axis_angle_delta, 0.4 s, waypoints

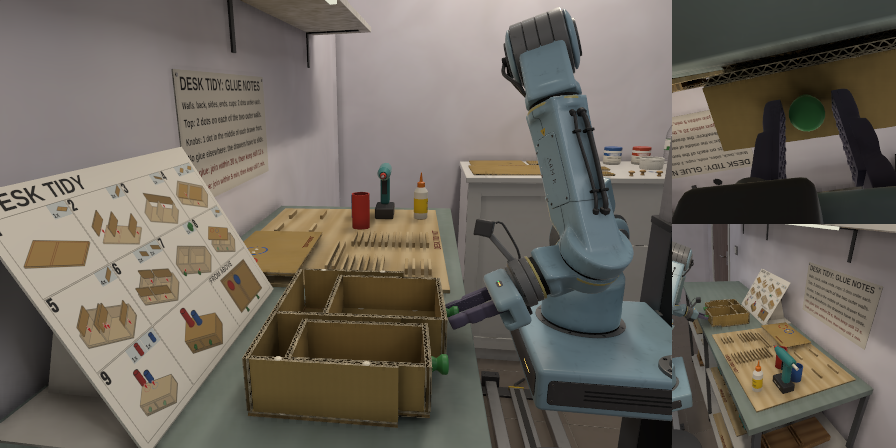R 334 328 903, 90 5 -43, -6 100 0, 31. Base. Camera 381 976 1205, 18 -95 -26, -98 -18 -3

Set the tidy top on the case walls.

position: -1.2 -0.2 0.7
base: 0.0 0.0 0.0
